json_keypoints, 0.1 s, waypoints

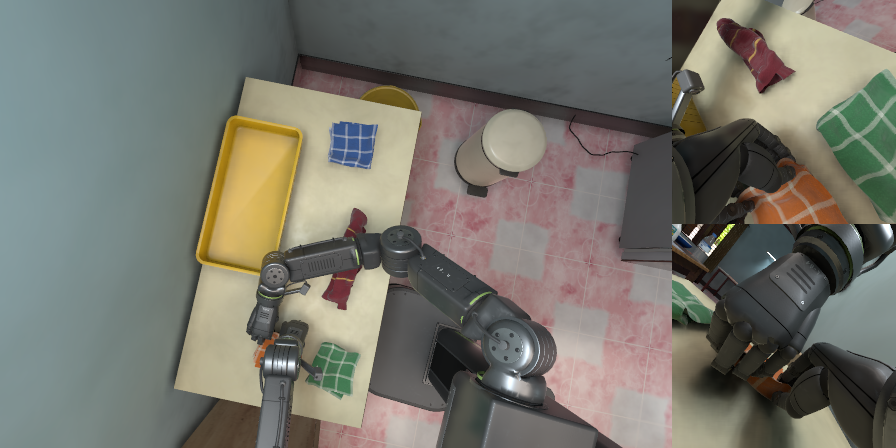R 530 -37 23, -1 50 -87, 0 87 50, 1, tips 12 32 103, 17 45 106, 4 46 105, -11 46 103, -25 48 93. L 451 -36 25, 0 50 -87, 0 87 50, 0, tips 12 -34 103, 19 -45 105, 3 -46 105, -11 -46 102, -24 -48 93. Base. Camera 418 -282 995, 2 -7 -100, -96 -27 0
{"right": {"points": [531.0, -96.5, 127.6, 530.4, -45.8, 18.3, 530.3, -27.7, 28.7], "thumb": [12.2, 31.7, 103.4], "index": [17.5, 44.7, 106.2], "middle": [3.6, 45.7, 104.7], "ring": [-11.1, 46.5, 103.0], "little": [-25.1, 47.8, 92.6]}, "left": {"points": [451.5, -96.5, 128.3, 451.2, -27.7, 29.5, 451.2, -45.0, 19.5], "thumb": [12.1, -33.6, 103.1], "index": [18.5, -45.3, 105.3], "middle": [3.0, -46.1, 105.0], "ring": [-10.8, -45.9, 102.4], "little": [-24.4, -47.9, 93.0]}, "base": [0.0, 0.0, 0.000]}

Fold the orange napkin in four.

{"right": {"points": [531.7, -97.6, 130.1, 530.9, -60.5, 13.3, 530.7, -16.6, 38.1], "thumb": [12.6, 18.5, 104.4], "index": [17.6, 60.4, 104.8], "middle": [3.6, 60.7, 105.7], "ring": [-10.2, 59.5, 103.0], "little": [-24.2, 60.3, 91.9]}, "left": {"points": [451.8, -98.4, 130.6, 451.5, -16.4, 39.5, 451.6, -60.1, 14.2], "thumb": [12.7, -18.2, 104.6], "index": [17.4, -60.6, 105.3], "middle": [3.0, -60.0, 105.2], "ring": [-10.3, -60.2, 102.5], "little": [-23.6, -60.6, 92.1]}, "base": [0.1, -0.2, 0.000]}
